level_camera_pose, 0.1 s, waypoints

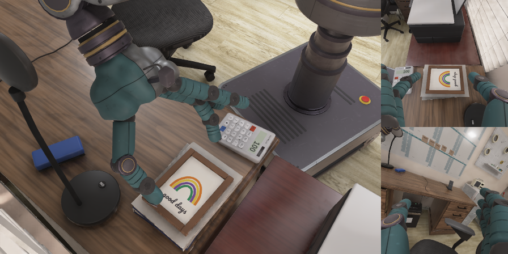R -73 512 1206, -83 7 -56, -53 -41 74, 202, tips 0 -119 232, 37 116 235, 0 116 235, -37 116 235. L -7 562 328, 51 75 -42, -64 0 -77, 146, tips 0 89 232, 37 -163 208, 0 -86 235, -37 -163 208. Camera 715, 1 81 58, 100 -1 0
R482628551417507444447459574202t500500500i500500500m500500500r500500500 L498641332551575458436500423146t500500500i500500500m500500500r500500500

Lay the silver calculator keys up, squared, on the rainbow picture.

R482628552417507444447459574202 L498641332551575458436500423147i500498499r500498499
